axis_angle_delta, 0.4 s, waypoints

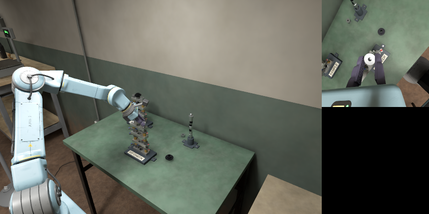R 582 56 214, 41 -40 -82, -71 -71 -1, 24. Base. Camera -26 -592 767, 67 58 -47, 63 -77 -5

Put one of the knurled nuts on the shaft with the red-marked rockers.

position: 0.0 0.0 -0.9; gripper: 0.0
base: 0.0 0.0 0.0
